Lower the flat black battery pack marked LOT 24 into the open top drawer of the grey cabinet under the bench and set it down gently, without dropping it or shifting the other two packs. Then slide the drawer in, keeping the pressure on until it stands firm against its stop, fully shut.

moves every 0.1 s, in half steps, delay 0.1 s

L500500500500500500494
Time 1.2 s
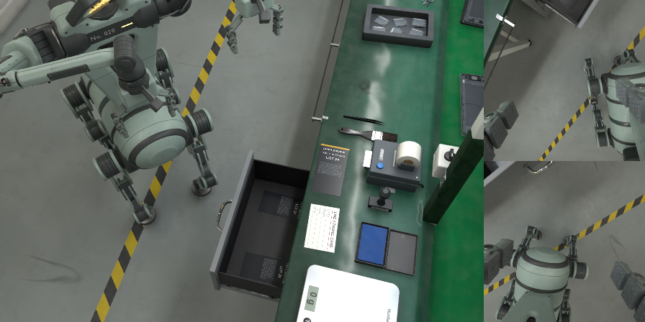C557 R427737434500600500413500452116e343688424 L496719485500600500413500451116e496672569

L503506502498500499500
L509516508493502496487
L521532520485506493500
L532550528479508492481
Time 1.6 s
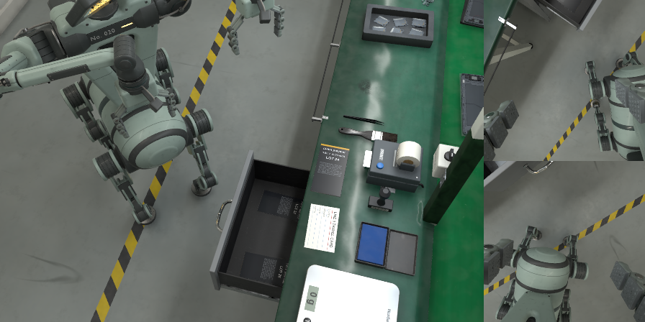C557 R427737433500600500413500451116e343688424 L497722487502600496412500453113e497674571

L540564531475510492500
L540568531472510492500
L537562524474510493500
L532552517477510496500
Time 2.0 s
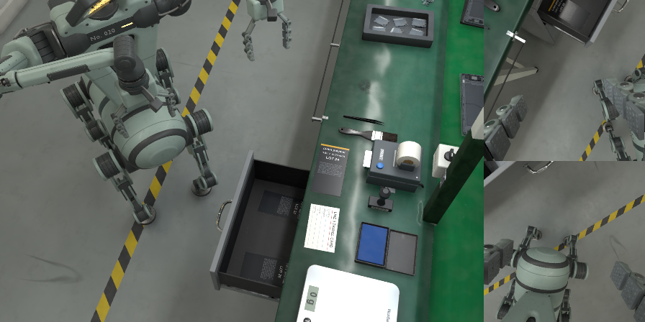C557 R427737434500600500413500451116e343688424 L505735493507597476409496460097e505696588

L528546512481510496500
L529548506480512498500
L533556499479514499500e507690469
L542562488479516499500e486652477
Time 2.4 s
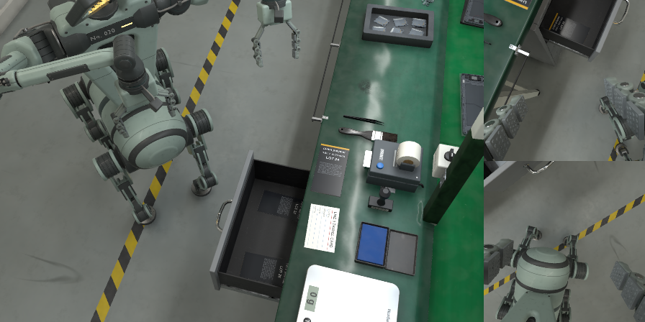C557 R427737434500600500413500451116e343688424 L512746495506591458405492469097e513735590

L546562474482520499500
L548556452487524499500
L546546432492524498500
L543536425497522498500e521466477
